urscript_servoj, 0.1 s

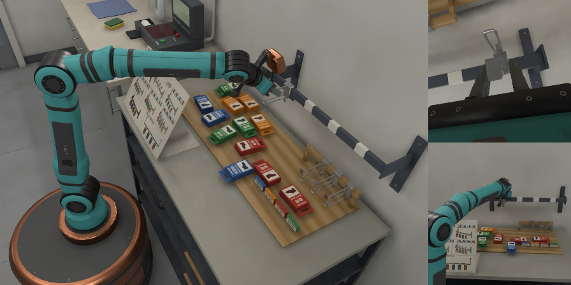R joints 42 2 89 30 46 -39, 686 -458 300, 74 -19 -64, 26 96 1, 32. Base. Camera -208 -1056 1031, 51 51 -69, 72 -69 3
servoj([0.7350, 0.0351, 1.5573, 0.5190, 0.8000, -0.6829])
rq_move(181)
set_base([0.000, 0.000, 0.0000])

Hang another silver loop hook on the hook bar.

servoj([0.7456, 0.0156, 1.5384, 0.5099, 0.8381, -0.6698])
